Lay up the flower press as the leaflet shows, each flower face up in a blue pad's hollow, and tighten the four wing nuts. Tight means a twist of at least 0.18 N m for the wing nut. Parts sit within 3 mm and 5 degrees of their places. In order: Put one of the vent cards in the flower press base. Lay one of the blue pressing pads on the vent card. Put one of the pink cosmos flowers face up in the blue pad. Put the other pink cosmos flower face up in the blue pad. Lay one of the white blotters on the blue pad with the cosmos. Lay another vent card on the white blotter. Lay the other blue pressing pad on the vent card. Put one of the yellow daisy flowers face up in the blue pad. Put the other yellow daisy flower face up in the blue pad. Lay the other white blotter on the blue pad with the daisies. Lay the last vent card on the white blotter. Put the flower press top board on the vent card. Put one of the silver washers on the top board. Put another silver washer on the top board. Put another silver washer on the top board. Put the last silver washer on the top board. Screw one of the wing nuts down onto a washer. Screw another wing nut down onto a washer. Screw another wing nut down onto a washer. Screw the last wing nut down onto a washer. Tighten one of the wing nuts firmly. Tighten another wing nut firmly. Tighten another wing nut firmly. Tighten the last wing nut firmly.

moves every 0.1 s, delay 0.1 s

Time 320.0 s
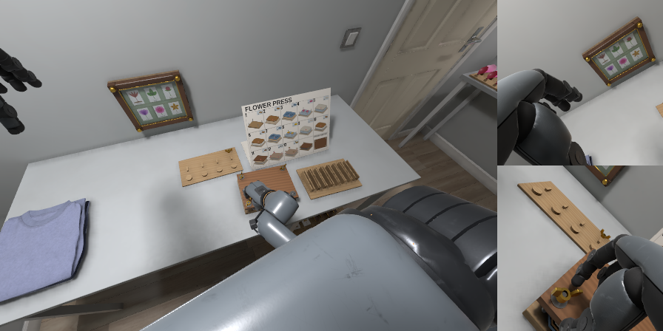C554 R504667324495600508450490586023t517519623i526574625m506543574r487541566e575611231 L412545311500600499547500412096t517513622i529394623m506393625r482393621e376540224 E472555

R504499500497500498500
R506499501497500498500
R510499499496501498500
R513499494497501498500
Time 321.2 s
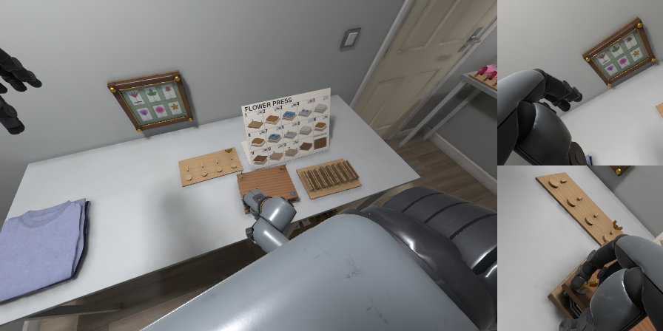C554 R502666316500600500450500587022t517519623i526570624m506543574r487541566e574609228 L412545311500600499547500412096t517513622i529394623m506393625r482393621e376540224 E472555

R500501521i500504501e501508521
R507501518i500505501
R511501512i500506501
R512500507
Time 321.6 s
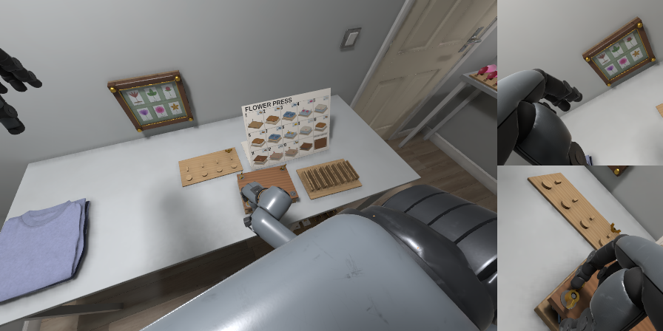C554 R502666323500600500450500586023t517519623i526572625m506543574r487541566e574613236 L412546311500600499547500412096t517513622i529394623m506393625r482393621e376540224 E472555

R510500502i500503500
R506500500
hold
Ri500498499
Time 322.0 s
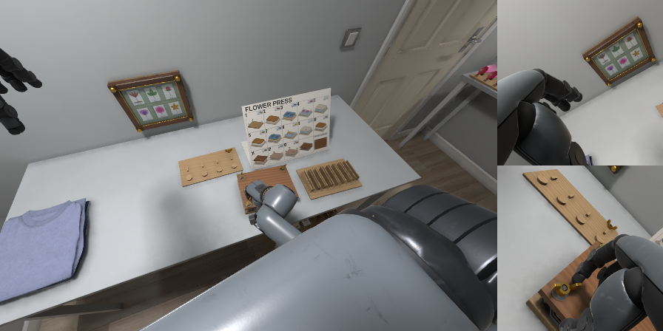C554 R505666324500600500450500586025t517519623i526577626m506543574r487541566e577612236 L412546311500600499547500412096t517513622i529394623m506393625r482393621e376540224 E472555

Ri500497499
R501500500i500497499
R506500500i500496500
R511500499
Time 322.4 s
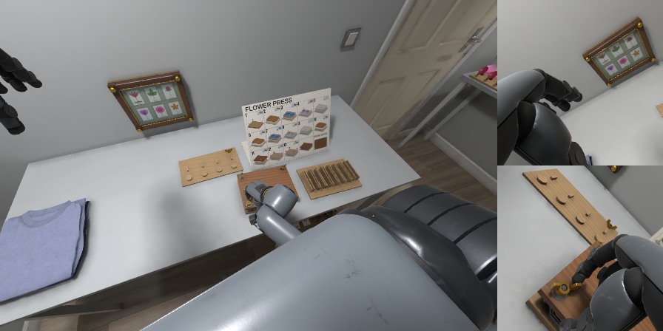C554 R506667324500600500450500586025t517519623i526577625m506543574r487541566e577612236 L412546311500600499547499412096t517513622i529394623m506393625r482393621e376540224 E472555

R513500492i499496500
R512501484
R504500480i499496499
R494500479
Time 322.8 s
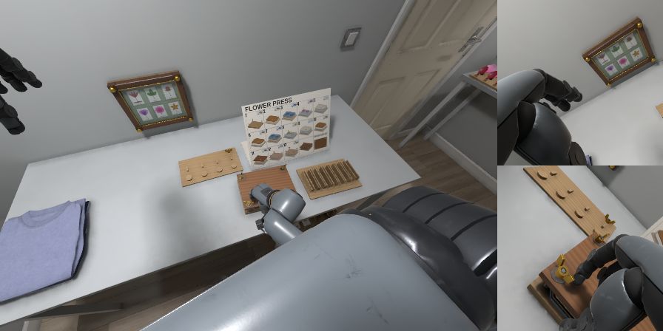C555 R510667320500600500450500587024t517519623i526575625m506543574r487541566e580609232 L412546311500600499547499412096t517513622i529394623m506393625r482393621e376540224 E472555

R485500485i500496499
R479500494i500497500
R479501505
R483501513i500501501
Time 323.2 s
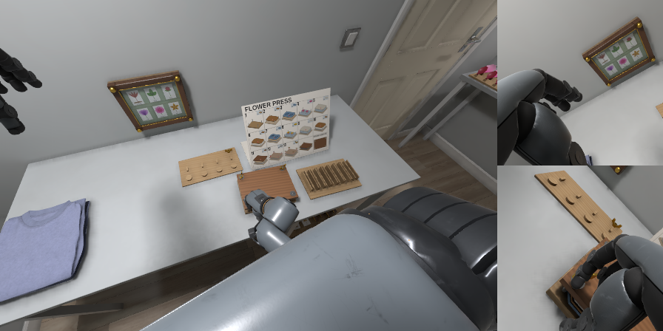C554 R504667315500600500450500587022t517519623i526570624m506543574r487541566e576609228 L412546311500600499547500412096t517513622i529394623m506393625r482393621e376540224 E472555

R492501519i500503501
R502500521i500505501
R512500518i500507501
R519500512
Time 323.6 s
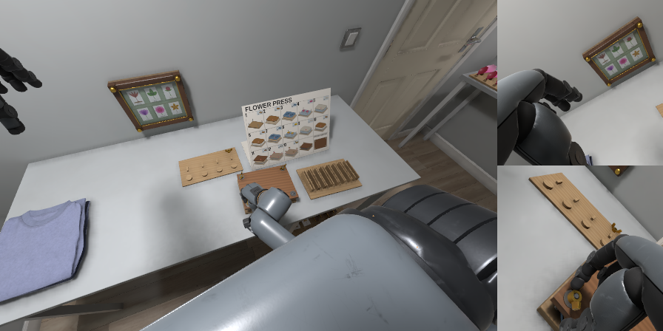C554 R502667322500600500450500586021t517519623i526570625m506543574r487541566e573613234 L412546311500600499547500412096t517513622i529394623m506393625r482393621e376540224 E472555

R521500502i500505500
R520500491
R514500483
R505500479i500497500
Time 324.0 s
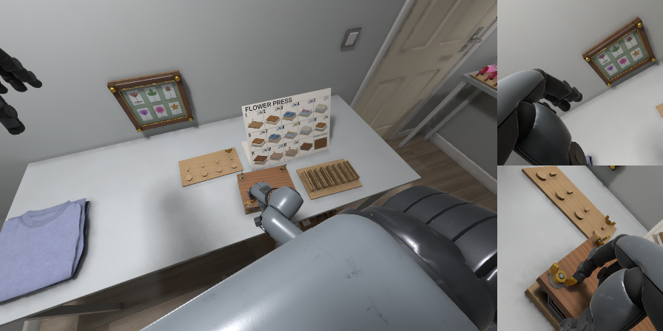C555 R510667322500600500450500586026t517519623i526579625m506543574r487541566e578610233 L412546311500600499547499412096t517513622i529394623m506393625r482393621e376540224 E472555

R493500480i499495500
R484501485i499494500
R480501494i499494499
R479501503
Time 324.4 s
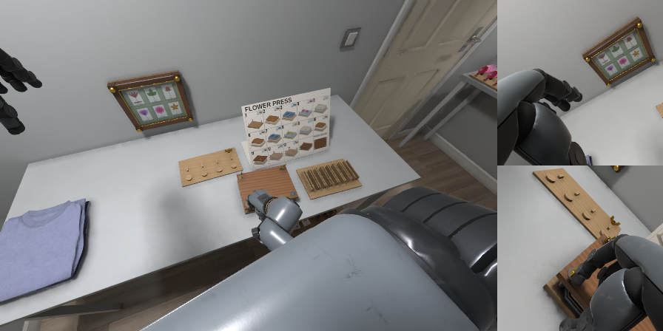C554 R506667315500600500450500587024t517519623i526574625m506543574r487541566e577608227 L412546311500600499547500412096t517513622i529394623m506393625r482393621e375540224 E472555

R483500513
R491500520e499512524
R502500521i500504501e507508524
R512501519i500505501
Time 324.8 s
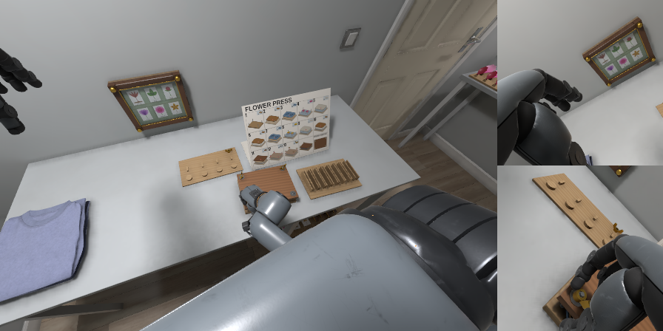C554 R501667321500600500450500586021t517519623i526569624m506543574r487541566e573612233 L412546311500600499547500412096t517513622i529394623m506393625r482393621e376540224 E472555

R519500511i500506501
R522500502
R520500491
R514500483
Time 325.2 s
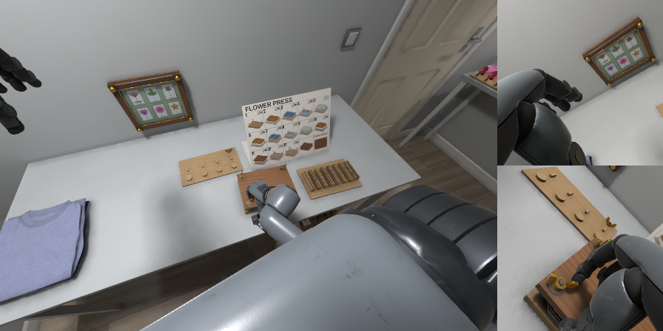C555 R508667324500600500450500586025t517519623i526578625m506543574r487541566e578612236 L412545311500600499547499412096t517513622i529394623m506393625r482393621e376540224 E472555

R503500479i500497500
R493500480i500496500
R485501486i499495500
R479501493
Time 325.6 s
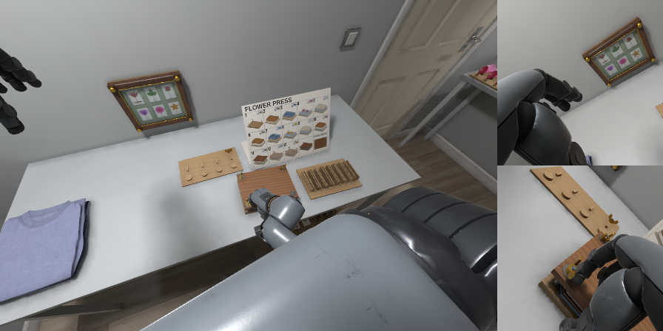C554 R508667316500600500450500587025t517519623i526576625m506543574r487541566e579607229 L412545311500600499547500412096t517513622i529394623m506393625r482393621e375540224 E472555

R479500504i500497499
R483500514
R492501520i500502500
R501500521i500504501
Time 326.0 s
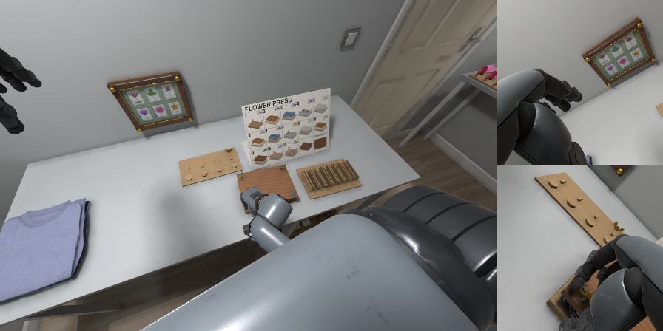C554 R501667319500600500450500587021t517519623i526569624m506543574r487541566e574611231 L412545311500600499547500412096t517513622i529394623m506393625r482393621e376540224 E472555

R510500517i500506501
R515500511i500505501
R515500505i500504500
R512500500i500502500
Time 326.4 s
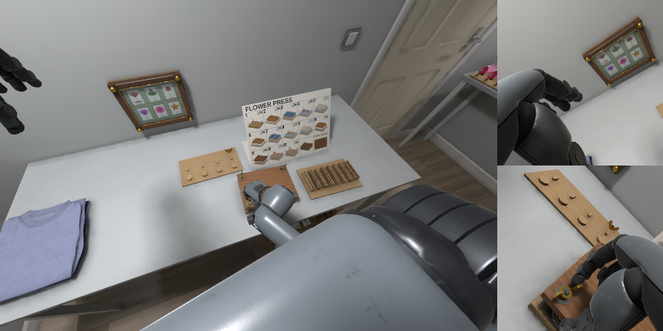C554 R505667324500600500450500586024t517519623i526576625m506543574r487541566e575613236 L412545311500600499547499412096t517513622i529394623m506393625r482393621e376540224 E472555

R507497498
R501494499i500497500
R496488501
R491483501i499494500
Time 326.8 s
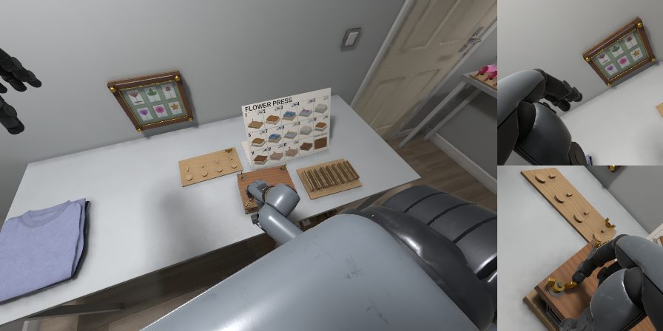C554 R507665324500600500450500587026t517519623i526578625m506543574r487541566e577612235 L412545311500600499547499412096t517513622i529394623m506393625r482393621e376540224 E472555

R486486502
R482493504i500499500
R488498504
hold
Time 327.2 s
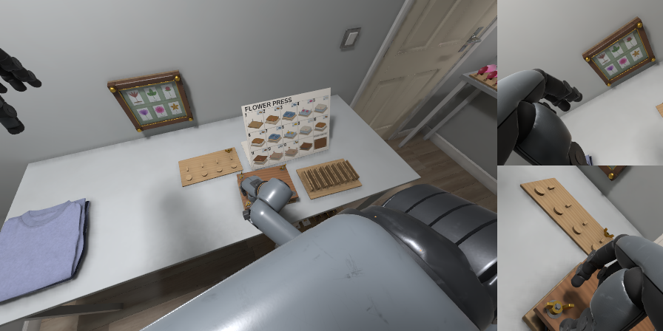C554 R500661326500600500450500586024t517519623i526574625m506543574r487541566e573614238 L412545311500600499547500412096t517513622i529394623m506393625r482393621e376540224 E472555

R500500500
hold
hold
hold
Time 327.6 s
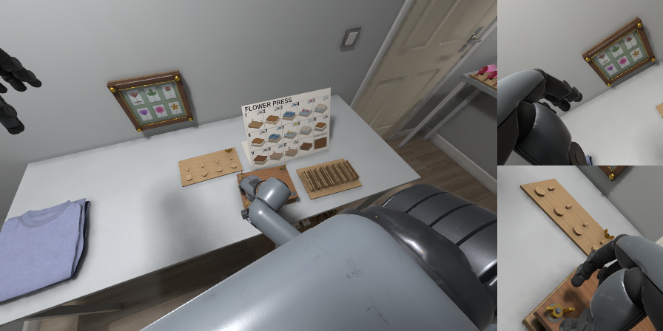C554 R500661326500600500450500586024t517519623i526574625m506543574r487541566e573615239 L412545311500600499547500412096t517513622i529394623m506393625r482393621e376540224 E472555

R493498508500501500500t500505500i499493500
R485495518500502500500t500511500i499489500e487510521
R477493529500503500500t500504500i499495499e487513539
R473492537500504500500t501513497i499488496m500500498r500500498e481514547
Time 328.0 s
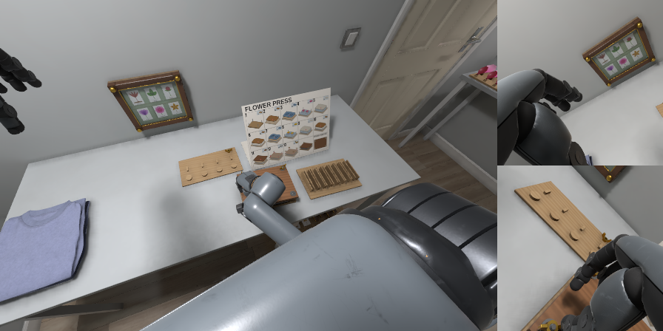C554 R496659331500600500452500587013t517525623i525566625m506543574r487541566e570617243 L412545311500600499547500412096t517513622i529394623m506393625r482393621e376540224 E472555

R473492543500505500500t500501500i500497500m500500501r500500501e477511549
R474493545500505500500t500502501r500500501e479506552
R478495547501505500500t500499502e478502549
R482497548501505500500t501505499i500494498m500500499r500500499e475499542
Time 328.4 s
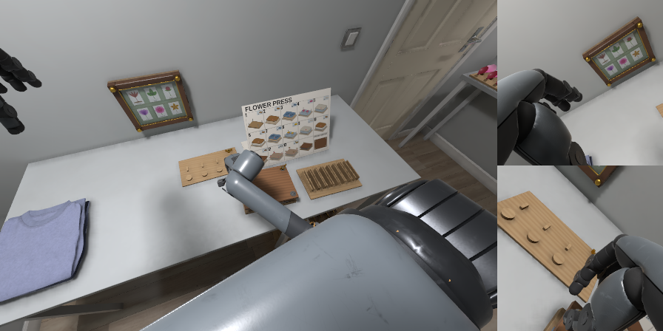C554 R484656350500600500458500591008t517529623i525563625m506543575r487540567e561622265 L412545311500600499547500412096t517513622i529394623m506393625r482393621e376540224 E472555

R485499549500505500500t500501500i500500499m500501500r500499500
R487501550500505500500i500501500
R490505550501504501500r500500501
R494510550501504501500
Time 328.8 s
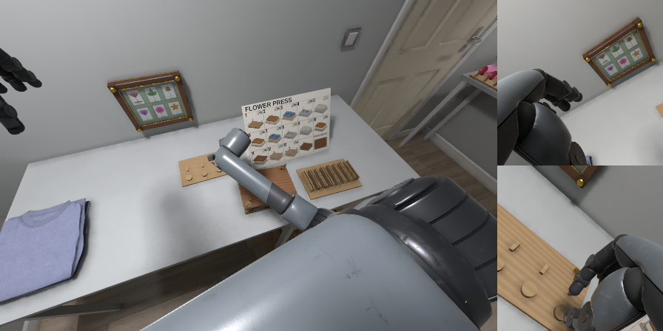C554 R477656372500600499465501594006t517530624i525562624m506544575r487540567e549620283 L412545311500600499547500412096t517513622i529394623m506393625r482393621e376540224 E472555

R499516549501504500500
R503521547501504500500
R506525544501504500500
R507527540501504500500
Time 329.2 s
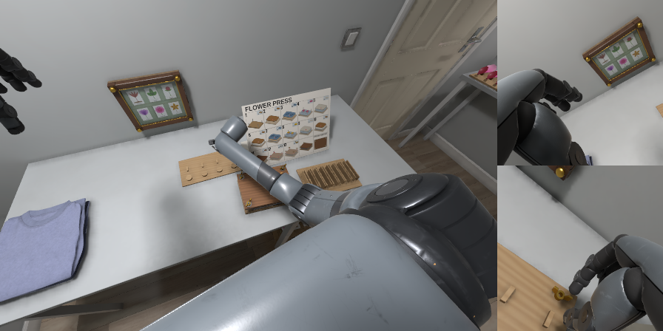C554 R477664393500600499471501596007t517530624i525562625m506544575r487540567e540614298 L412545311500600499547500412096t517513622i529394623m506393625r482393621e376540224 E472555

R506527527501503501500
R503524512
R502515502
R501505500
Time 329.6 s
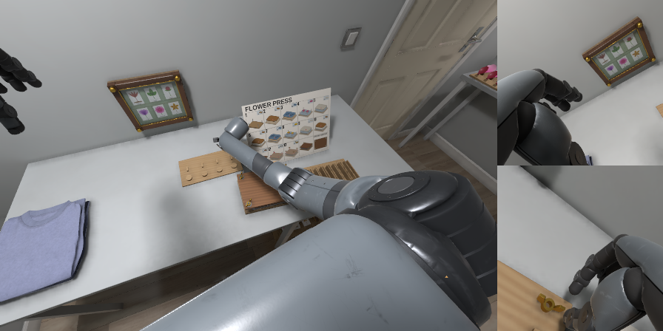C555 R478674403500600499474501597007t517530624i525562625m506544575r487540567e534608306 L412546311500600499547500412096t517513622i529394623m506393625r482393621e376540224 E472555

hold
hold
hold
hold
hold
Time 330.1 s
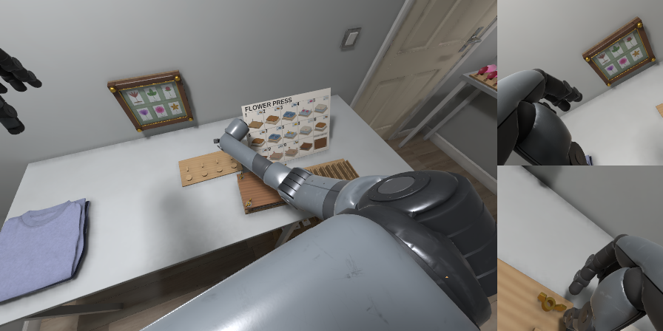C554 R478675403500600500474500597007t517530624i525562625m506544575r487540567e533608306 L412545311500600499547500412096t517513622i529394623m506393625r482393621e376540224 E472555

R501501499
hold
hold
hold
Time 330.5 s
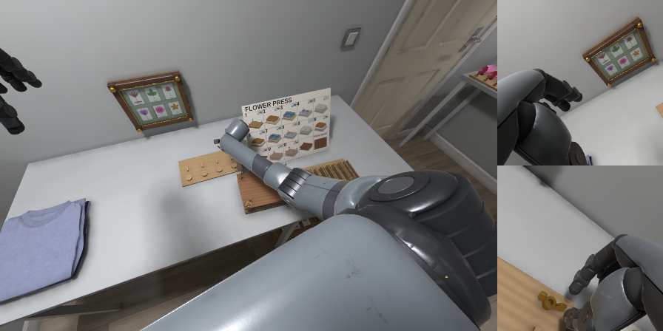C554 R479675403500600500474500597007t517530624i525562625m506544575r487540567e533608306 L412545311500600499547500412096t517513622i529394623m506393625r482393621e376540224 E472555

R499506500
R498513500
R498514500
R499512500
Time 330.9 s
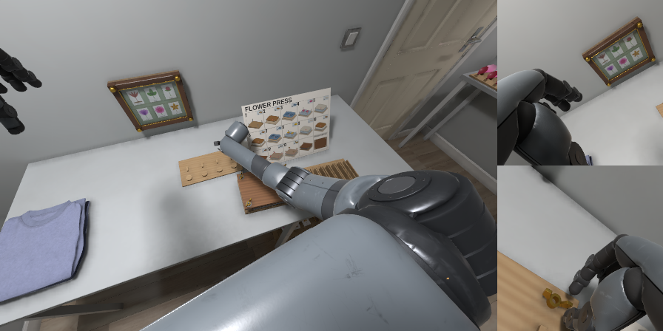C554 R478679403500600500474500597007t517530624i525562625m506544575r487540567e532607307 L412545311500600499547500412096t517513622i529394623m506393625r482393621e376540224 E472555

R499507499
hold
hold
Rt500504500i500498500
Rt500506500i500496500
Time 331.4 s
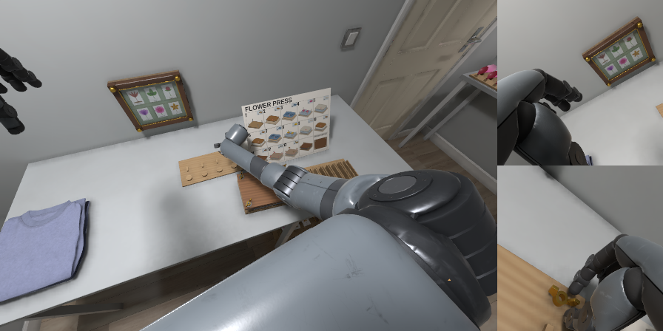C554 R478682403500600500474500597007t517530624i525562625m506544575r487540567e530606307 L412545311500600499547500412096t517513622i529394623m506393625r482393621e376540224 E472555

Rt500506500
Rt500505500i500496500
Rt500505500i500496500
Rt500505500i500496500
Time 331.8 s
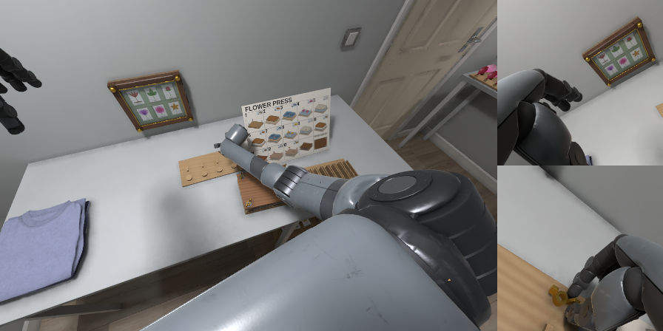C554 R478682403500600500474500597000t517536624i525558625m506544575r487540567e530607307 L412546311500600499547499412096t517513622i529394623m506393625r482393621e376540224 E472555

Rt500505500i500495500
Rt500502499i500499499
Rt501506498i500495498m500499499r500500498
Rt501510496i499490496m500500497r500500497
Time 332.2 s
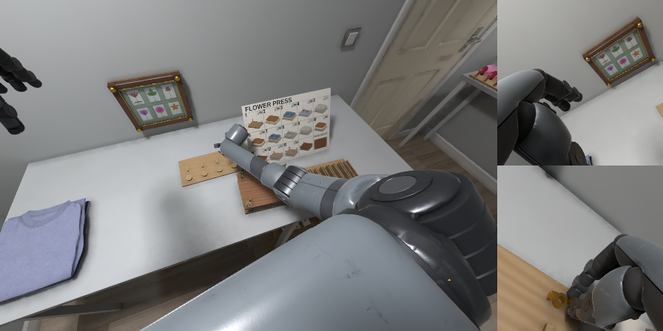C554 R478681403500600500474500597000t516539624i524555625m506544575r487540567e530607307 L412545311500600499547500412096t517513622i529394623m506393625r482393621e376540224 E472555

Rt502512495i499488495
Rm500500497r500500497
Rt503512496i499488495m500500497r500500497
Rm500500497r500500497
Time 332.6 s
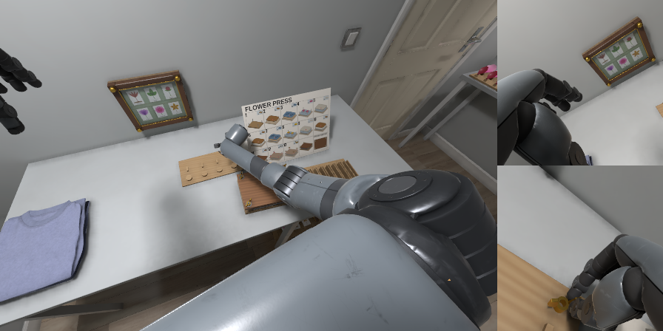C554 R478682403500600500474500597000t515541623i524554624m506544572r487540564e530607307 L412545311500600499547499412096t517513622i529394623m506393625r482393621e376540224 E472555

Rm500500497r500500497
R500499500
R501493498t504511496m500500497r500500497
R501485494500501500500e515506496
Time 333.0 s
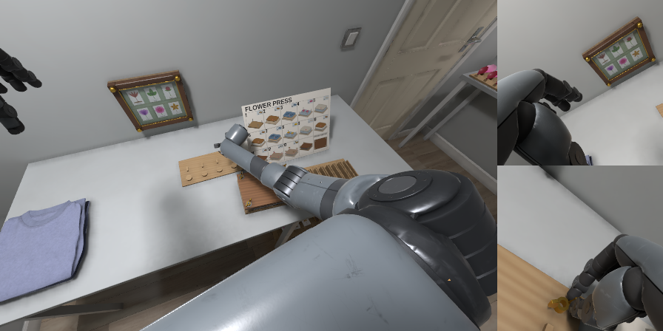C554 R478681403500600500474500597000t515542623i524554624m506544569r487540560e530607307 L412545311500600499547500412096t517513622i529394623m506393625r482393621e376540224 E472555

R503479482500502500500
R505474470500503500500m500500497r500501498
R507470462500504500500
R507468458500504500500
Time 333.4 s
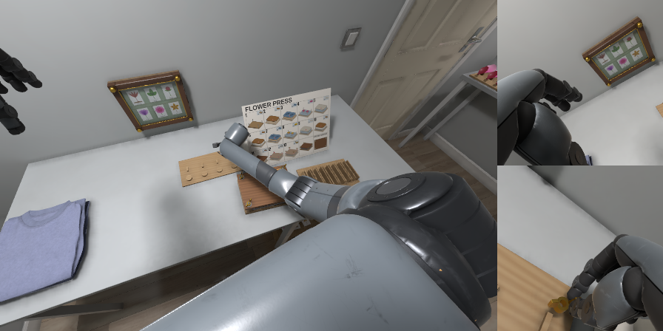C555 R479673395500600500476500597000t515542623i524554624m506544566r487541558e539612300 L412546311500600499547499412096t517513622i529394623m506393625r482393621e376540224 E472555

R508469457499504499500m500501499r500502499e523513472
R509470457499505499500e522510474
R514474457499506500500e520510470
R520478456499507500500
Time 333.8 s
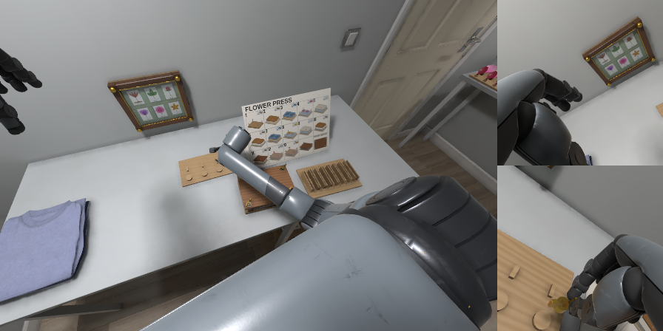C554 R483659377500600501483499599000t515542623i524554624m506545564r486543556e549619287 L412546311500600499547499412096t517513622i529394623m506393625r482393621e376540224 E472555

R526483456499508499500
R530488458500509499500
R534494460500510500500
R538498462499511500500t505511496
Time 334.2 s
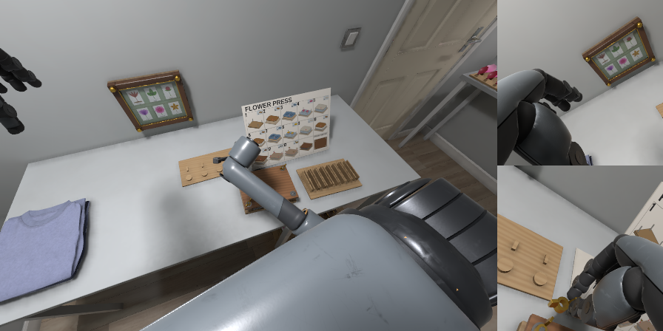C554 R494651358500600501495499600000t515542623i524554624m506545563r486543556e558622271 L412545311500600499547499412096t517513622i529394623m506393625r482393621e376540224 E472555

R540500464499512499500e523494459
R542501467499512499500
R546503473499513499500
R549505479500514499500
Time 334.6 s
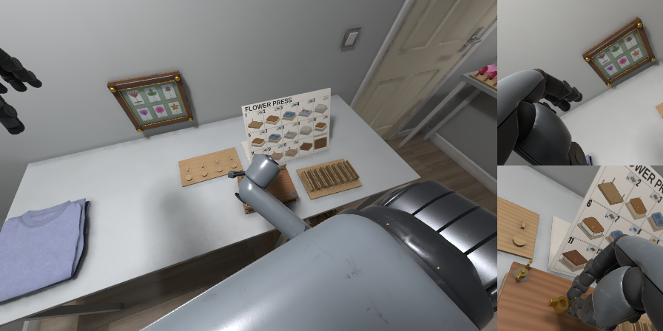C554 R511651342500600500512500599000t516541623i524554624m506545563r486543556e568619252 L412546311500600499547499412096t517513622i529394623m506393625r482393621e376540224 E472555

R551506486500515500500
R552507492500516500500
R552508496500516499500e509489480
R549509498500515499500e507491486
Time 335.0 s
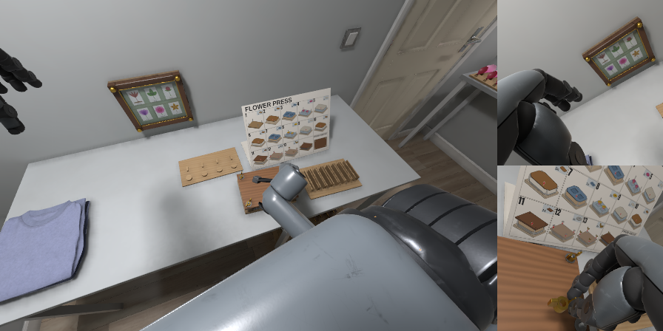C554 R533653336499600500535500594000t516541623i524554624m506545563r486543556e574614237 L412545311500600499547500412096t517513622i529394623m506393625r482393621e376540224 E472555

R536512499500511499500e503495491
R520515500500507500500e500498495
R508511500500503500500
hold
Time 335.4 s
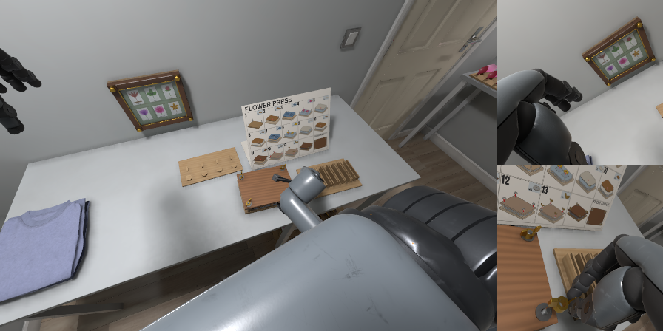C554 R549658335500600500550500587000t516541623i524554624m506545563r486543556e576611232 L412545311500600499547500412096t517513622i529394623m506393625r482393621e375540224 E472555

hold
hold
hold
hold
hold
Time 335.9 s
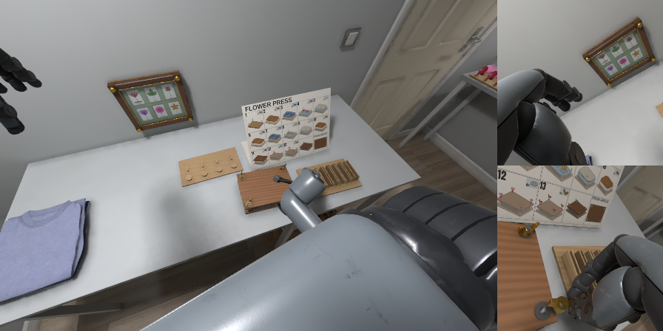C554 R550659335500600500551500586000t516541623i524554624m506545563r486543556e576611232 L412545311500600499547500412096t517513622i529394623m506393625r482393621e376540224 E472555

R500499500
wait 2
R500500500
hold
R500503501502500500500
R500508501505500501500t506511496i499487494
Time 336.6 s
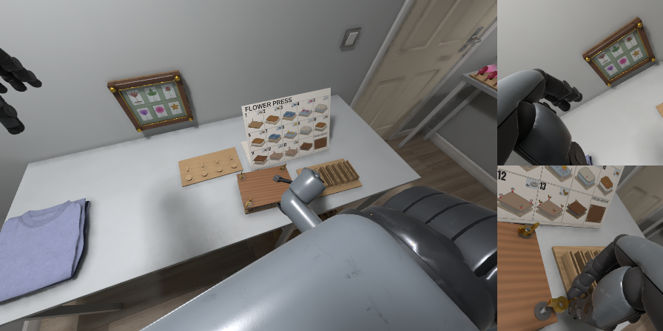C554 R550659335500600500551500586000t516541623i524554624m506545563r486543556e576611232 L412545311500600499547500412096t517513622i529394623m506393625r482393621e376540224 E472555

R500512499507500501500
R500513498506500501500
R499509499504500501500
R500505500
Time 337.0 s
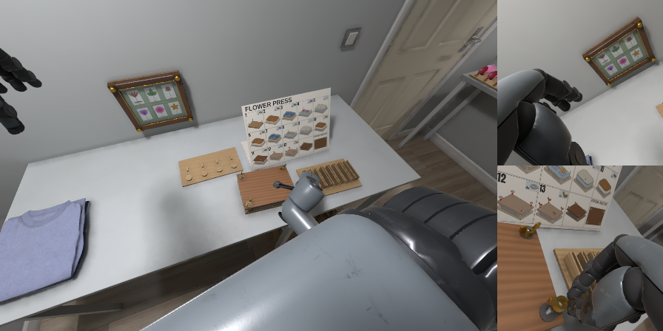C554 R549664335499600508551493586000t517541623i524554624m506545563r486543556e576609228 L412545311500600499547500412096t517513622i529394623m506393625r482393621e376540224 E472555

hold
hold
hold
hold
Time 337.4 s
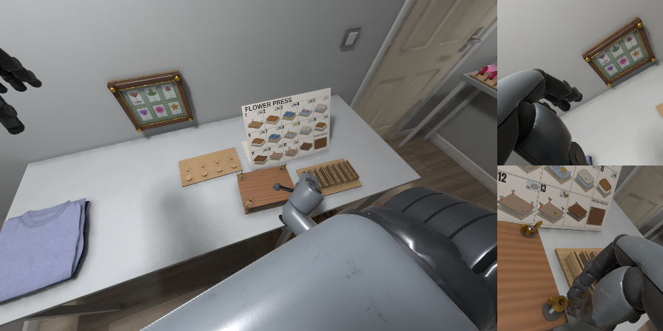C554 R549665335499600510551492586000t517541623i524554624m506545563r486543556e576609228 L412545311500600499547500412096t517513622i529394623m506393625r482393621e376540224 E472555

R499501499
R499503500
R500505500
R501505500
R500506500
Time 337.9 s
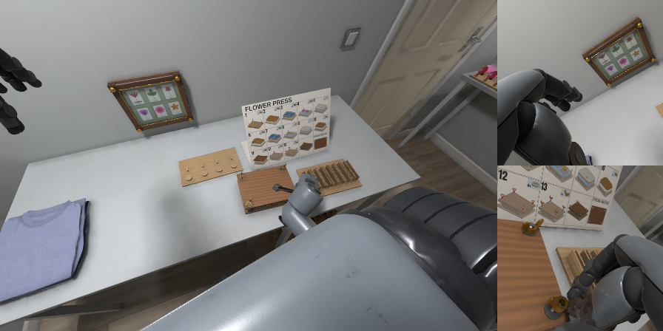C554 R549666335499600510551492586000t517541623i524554624m506545563r486543556e575609228 L412545311500600499547500412096t517513622i529394623m506393625r482393621e376540224 E472555

hold
R500501500
Rt504513496i499489496
hold
Rt503509497i499491497
Rt502503499i500497499
Rt500499500i500500499
Rt500498500i500501499
